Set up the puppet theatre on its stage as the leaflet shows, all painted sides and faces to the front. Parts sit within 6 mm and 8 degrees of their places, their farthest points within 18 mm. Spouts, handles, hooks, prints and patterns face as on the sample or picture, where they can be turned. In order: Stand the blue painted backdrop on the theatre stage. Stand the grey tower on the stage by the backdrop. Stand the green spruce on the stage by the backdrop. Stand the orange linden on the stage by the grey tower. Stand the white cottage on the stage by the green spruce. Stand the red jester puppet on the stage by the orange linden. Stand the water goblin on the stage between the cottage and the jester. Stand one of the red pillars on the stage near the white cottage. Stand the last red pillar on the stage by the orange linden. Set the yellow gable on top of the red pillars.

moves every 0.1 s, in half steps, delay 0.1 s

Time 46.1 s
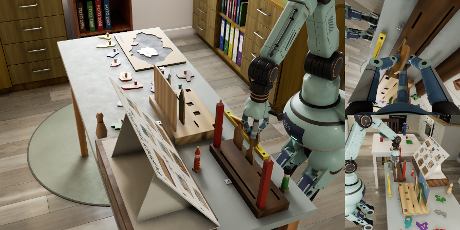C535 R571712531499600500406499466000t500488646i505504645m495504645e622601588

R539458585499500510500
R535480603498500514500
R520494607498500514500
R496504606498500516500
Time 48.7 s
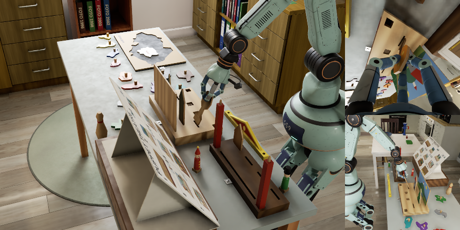C535 R534715585464593494413464466000t500488646i505504645m495504645e621599601

R500512502
R506510501500498500500
R508506499500498500500
R505504494
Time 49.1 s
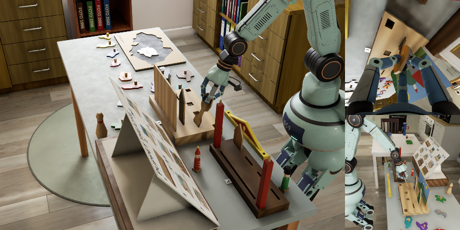C535 R534718585464593494413464465000t500488646i505504645m495504645e620600601

R499502494501500494500
R483498494500502480500
R464496496502504468500
R454500497504504464500
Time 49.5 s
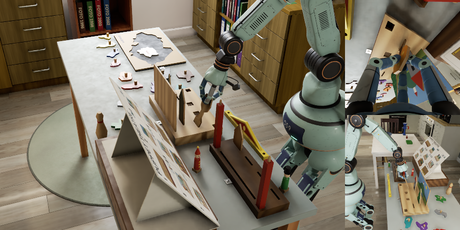C535 R532718584473596494410473465000t500488646i505504645m495504645e617601601

R456504497506502464500
R462506494508500469500
R471510493509500477500
R485516494506500487500
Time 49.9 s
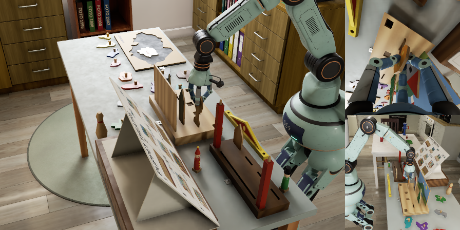C535 R524719583498600499406498466000t500488646i505504645m495504645e601609598

R496518498
R500512500
hold
hold
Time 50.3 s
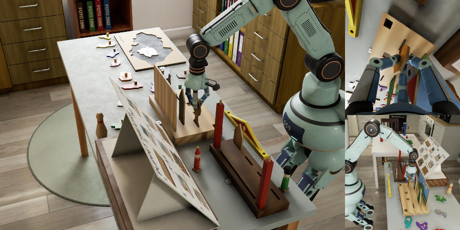C535 R523722583502600501406502466000t500488646i505504645m495504645e595613596

hold
Rt500513493i484490489m515490489
Rt500499500i499500500m501500500
Rt500498500i502501500m498501500
Rt500497500i503502500m497502500
Rt500494500i508504500m492505500
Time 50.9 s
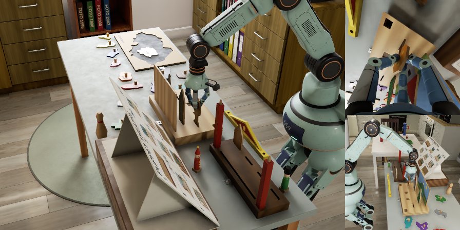C535 R523722583502600501406502466006t500485646i507505646m493505646e595613596

Rt500492500i508504500m492504500
Rt500496500m493503500
Rt500501500
Ri502501501m497501501
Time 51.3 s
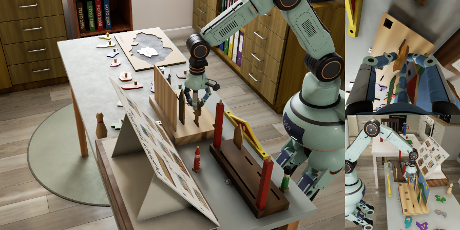C535 R523722583502600501406502466021t500479646i515509646m485509646e595613596

hold
hold
R498500500i501500500
hold
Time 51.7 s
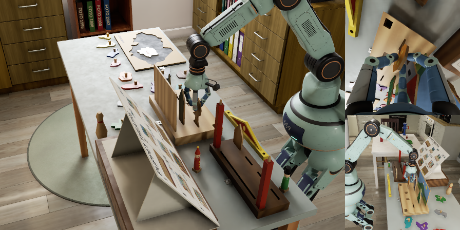C535 R523722583502600501406502466022t500481646i516510647m483510647e595613596

hold
hold
hold
R500482500
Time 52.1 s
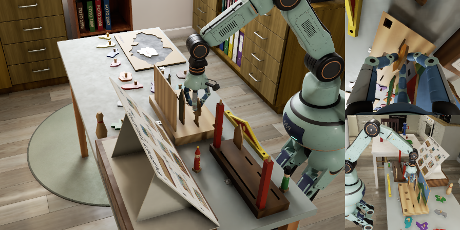C535 R523722583502600501406502466022t500481646i517510647m483510647e595613596

R502460500
R506436499
R517426496t500495500i504502500m496502500
R548446489
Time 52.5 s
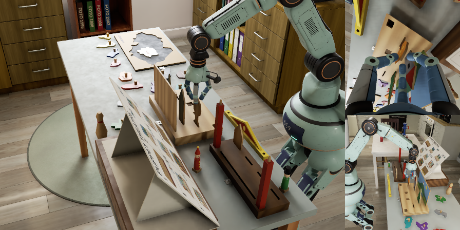C535 R524709582501600501406502466024t500480646i517510647m483510647e601609597

R579474479500500500500
R594492470
R595500464
R590506456498500500500
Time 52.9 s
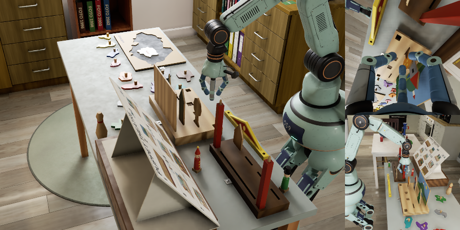C535 R543706576501600501406501466031t500476646i520512647m480512647e616601598

R582510447
R570512433
R553514425
R533514423500500500500
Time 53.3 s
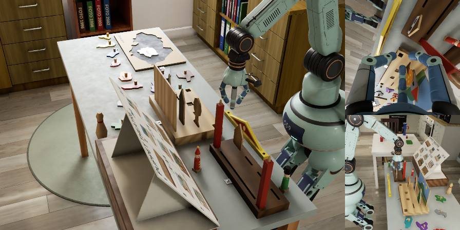C535 R558709562500600501406500466031t500476646i521512647m480512647e623599597

R516514429
R504512444498498500500
R498510462
R496506479498500500500
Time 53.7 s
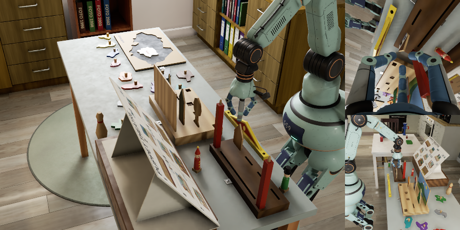C535 R561711551500600501406500465031t500476646i521512647m480512647e621600593

hold
hold
R500500500
hold
hold
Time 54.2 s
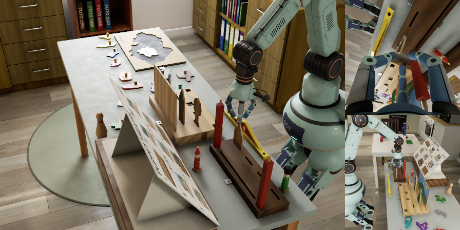C535 R560712549500600500406500465031t500476646i521512647m480512647e620601592

R502514500
R504528502
R504540500
R502546500t500504500i496497500m505497500
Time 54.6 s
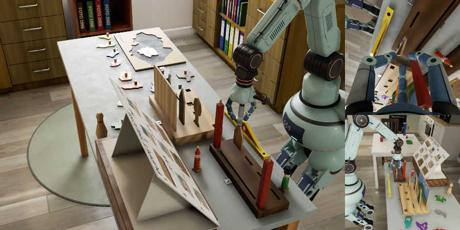C535 R561716549500600500406500465031t500476646i521512647m480512647e619602591

R500546500
R502542500t500504500i495498500m505497500
R504534502t500504501i495498500m505497500
R504522502t500504501i495498500m505497500
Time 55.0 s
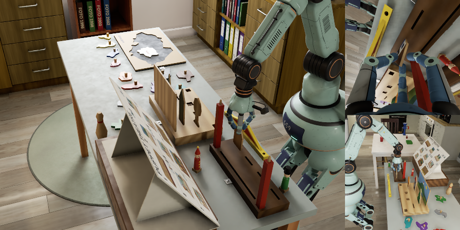C535 R561726549500600500406500465020t500481647i516509647m485509647e614605587

R502510500t500505500i495497500m505497500
R502504500t500506500i495497500m505497500
Rt500506500i495497500m505497500
Rt500503500i495497500
